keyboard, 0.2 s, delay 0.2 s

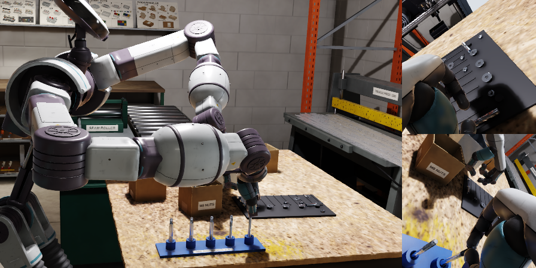R 163 518 1378, 22 97 8, 5 -10 99, 0, tips 24 46 132, 27 68 135, 9 55 78. L 155 558 1698, 0 100 -1, -98 0 -19, 7, tips 24 -39 133, 26 -78 135, 9 -55 93. Base. Camera 615, 1 21 98, 100 -4 0

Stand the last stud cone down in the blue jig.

R> f5
